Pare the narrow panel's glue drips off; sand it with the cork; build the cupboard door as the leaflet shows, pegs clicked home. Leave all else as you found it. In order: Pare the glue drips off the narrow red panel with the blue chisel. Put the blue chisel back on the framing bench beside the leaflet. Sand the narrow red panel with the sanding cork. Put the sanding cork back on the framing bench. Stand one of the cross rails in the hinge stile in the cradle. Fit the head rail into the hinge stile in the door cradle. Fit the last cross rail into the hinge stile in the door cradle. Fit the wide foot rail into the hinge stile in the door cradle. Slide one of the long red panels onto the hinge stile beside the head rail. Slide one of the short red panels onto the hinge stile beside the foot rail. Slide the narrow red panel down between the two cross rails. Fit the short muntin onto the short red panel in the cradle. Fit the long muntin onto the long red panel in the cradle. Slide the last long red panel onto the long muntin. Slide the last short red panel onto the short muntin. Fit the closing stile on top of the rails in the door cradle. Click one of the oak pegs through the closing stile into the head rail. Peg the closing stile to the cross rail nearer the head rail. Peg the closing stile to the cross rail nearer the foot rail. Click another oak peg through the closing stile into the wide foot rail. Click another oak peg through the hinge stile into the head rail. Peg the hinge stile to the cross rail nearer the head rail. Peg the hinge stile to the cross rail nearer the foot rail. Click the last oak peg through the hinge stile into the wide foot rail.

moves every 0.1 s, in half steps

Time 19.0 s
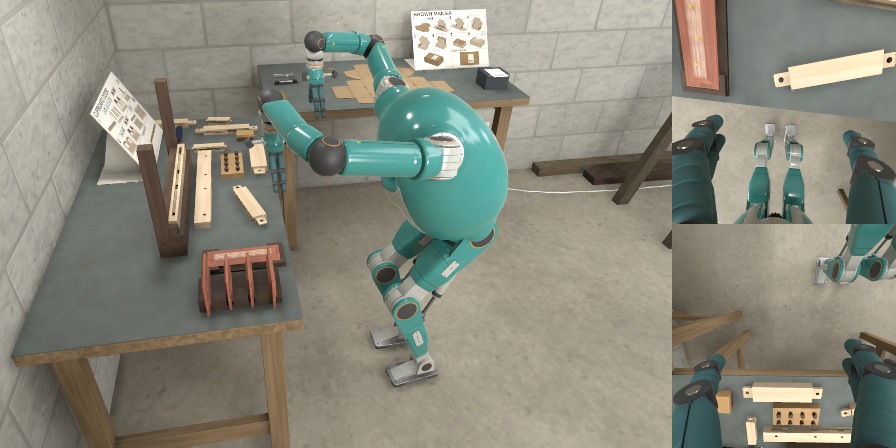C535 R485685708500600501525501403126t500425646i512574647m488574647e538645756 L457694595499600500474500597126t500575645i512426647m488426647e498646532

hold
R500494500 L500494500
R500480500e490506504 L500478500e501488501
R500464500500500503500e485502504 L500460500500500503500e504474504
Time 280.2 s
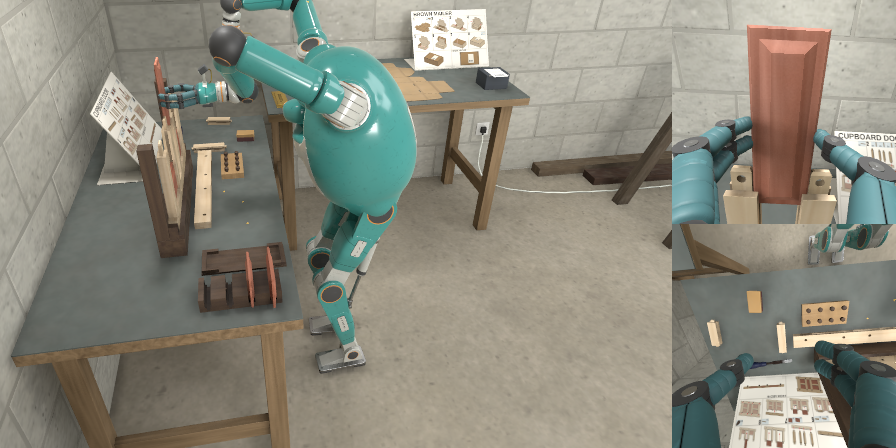C535 R407656715489599497516498401066t500458645i512541646m488541647e469607768 L378640616402498479479500598064t500540645i512459646m488460646e437593571

R478484468489522497500t500512500i500488500m500488500 L500530500
R471476455487528496500t500512500i500488500m500488500 L501526499
R465470441484536493500t500504500i500497500m500497500 L500516500
R462464430483542492500t500507499i500494499m500494499
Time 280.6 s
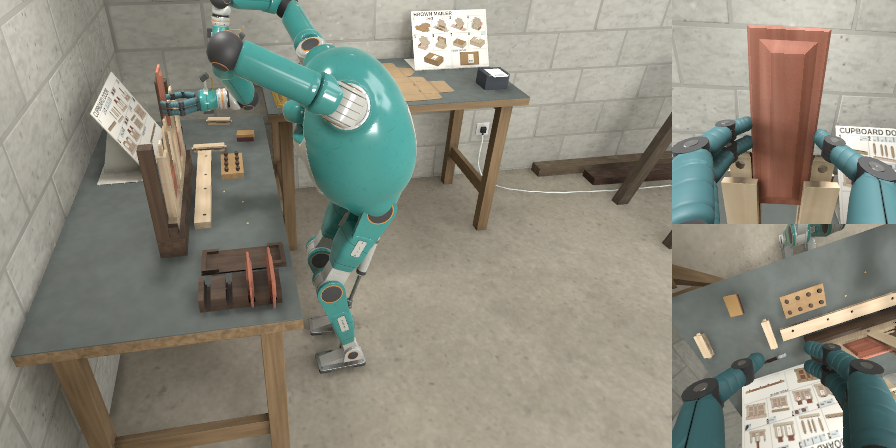C535 R401650704492599488492487401043t500470645i512530646m488530647e456611766 L378645616402498479479500598064t500540645i512459646m488460646e435596573

R461460426483544489500t500503500i500497500m500497500
R461458420483546489500t500504500i500496500m500495500
R463456417484546488500i500499500m500498500
R465454416486548486500t500513497i500491498m500490498
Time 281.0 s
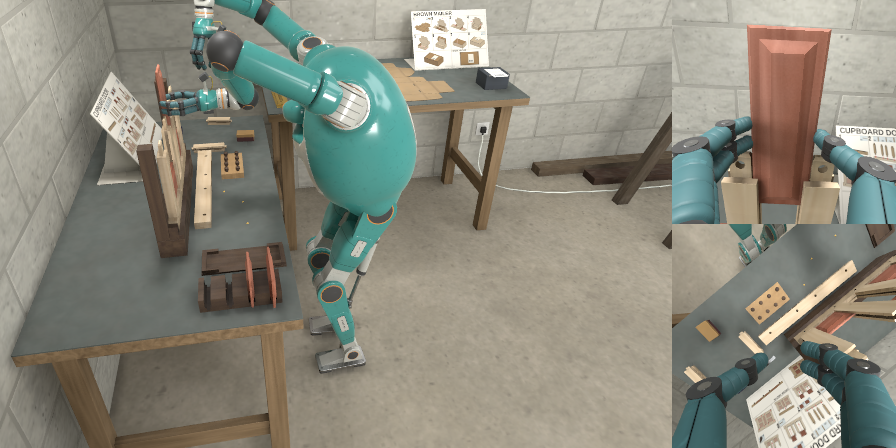C535 R393640686496597477457478413034t500475645i512526646m488525646e437615756 L378645616402498479479500598064t500540645i512459646m488460646e435596573

R469454417488546483500t500501500i500498500m500498500
R473452416490544482500t500505499i500496499m500496499e442480433
R476452413491544483500t500495502i500502501m500503501
R477450411491546483500
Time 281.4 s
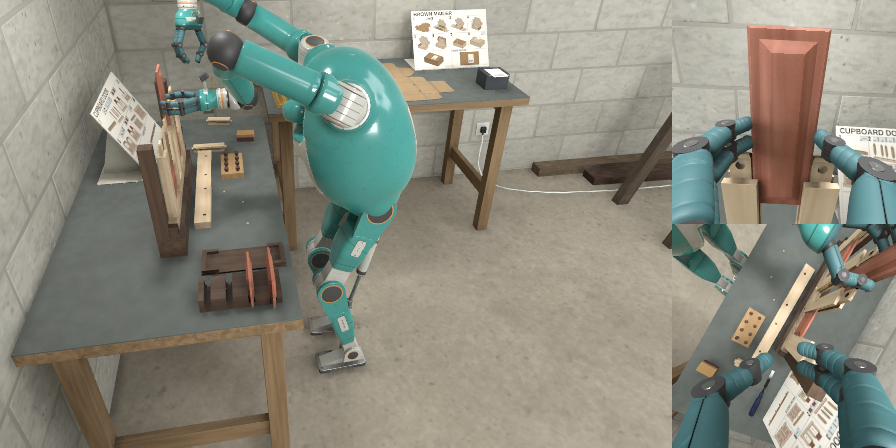C535 R387629666502596471427481434027t500478645i512523646m488522646e423611741 L378645616402498479479500598064t500540645i512459646m488460646e435596573

R480452411493546482500t500496501
R484448413494544483500
R489448414497544483500
R493450412497542483500
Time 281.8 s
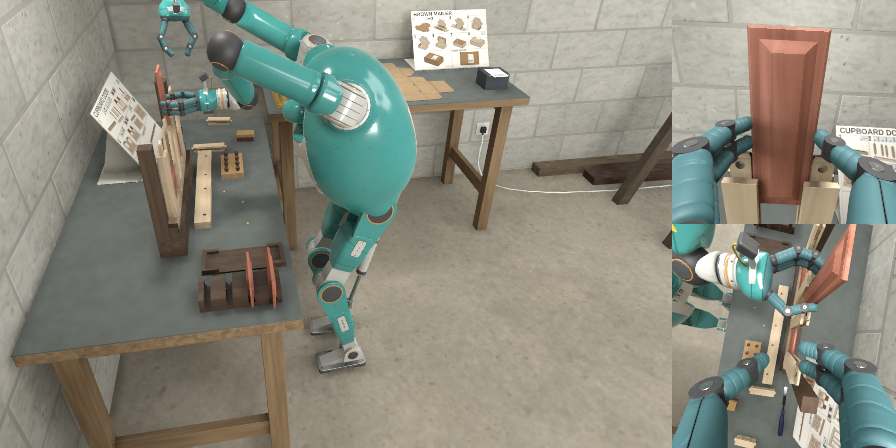C535 R384618647506594466408492463031t500475645i512524646m488524646e415605722 L378645616402498479479500598064t500540645i512459646m488460646e435596573

R497456411500538486500
R500464411504532490500e497458414
R507478412508520497500
R514490413510508501500
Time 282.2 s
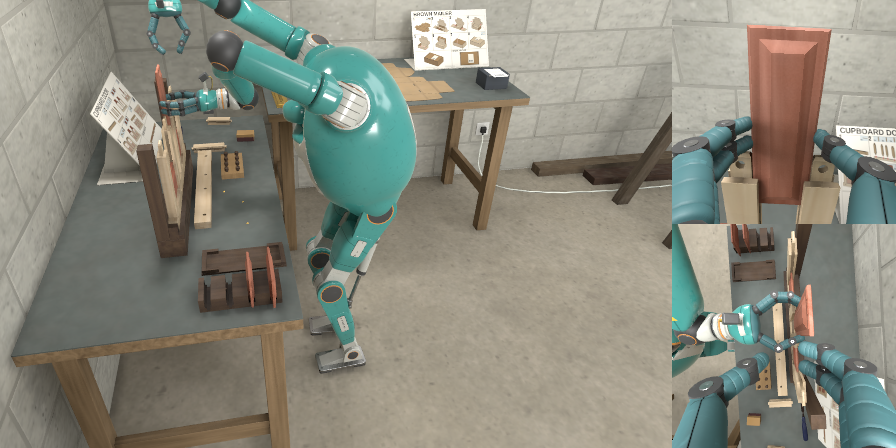C535 R385612627506595470402500481031t500475645i512524646m488524646e413596703 L378645616402498479479500598064t500540645i512459646m488460646e435596573

R513496429511502503500
R508500455509500503500
R505500477
hold
